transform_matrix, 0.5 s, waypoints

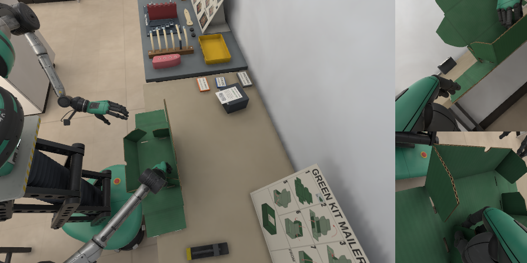R 463 -113 833, 46 -14 -88, -41 85 -35, 17, tips 26 58 112, 20 69 125, 0 111 124, -13 81 122, -28 76 109. L 253 244 815, 47 -11 -87, -86 18 -48, 96, tips 15 12 123, 21 -106 124, 4 -106 125, -12 -107 122, -28 -105 102. Base. Camera 515 -366 1645, 12 49 -86, 98 -20 2
right matrix: -0.791 -0.405 0.459 0.463 -0.515 0.846 -0.140 -0.113 -0.332 -0.347 -0.877 0.833; gripper: 0.017; thumb: 0.026 0.058 0.112; index: 0.020 0.069 0.125; middle: 0.000 0.111 0.124; ring: -0.013 0.081 0.122; little: -0.028 0.076 0.109
left matrix: -0.212 -0.855 0.473 0.253 -0.977 0.184 -0.106 0.244 0.003 -0.485 -0.875 0.815; gripper: 0.096; thumb: 0.015 0.012 0.123; index: 0.021 -0.106 0.124; middle: 0.004 -0.106 0.125; ring: -0.012 -0.107 0.122; little: -0.028 -0.105 0.102
base: 0.000 0.000 0.000

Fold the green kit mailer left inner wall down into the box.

right matrix: -0.787 -0.415 0.457 0.461 -0.538 0.824 -0.179 -0.117 -0.302 -0.386 -0.872 0.821; gripper: 0.002; thumb: 0.022 0.071 0.103; index: 0.021 0.057 0.122; middle: 0.004 0.111 0.125
left matrix: -0.145 -0.668 0.730 0.269 -0.989 0.098 -0.106 0.241 0.000 -0.738 -0.675 0.747
